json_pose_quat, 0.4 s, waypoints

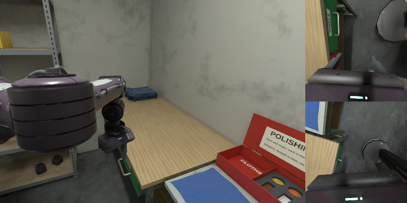R 366 -320 1027, 0 0 -100, -100 -3 0, 53. L 401 89 941, 24 -10 -97, -90 36 -26, 89. Base. Camera 102 -740 1441, 69 64 -34, 69 -72 3
{"right": {"position": [0.366, -0.320, 1.027], "rotation": [0.002, -0.719, 0.695, 0.001], "gripper": 0.053}, "left": {"position": [0.401, 0.089, 0.941], "rotation": [0.072, -0.556, 0.820, -0.110], "gripper": 0.089}, "base": [0.000, 0.000, 0.000]}

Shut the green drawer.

{"done": true}
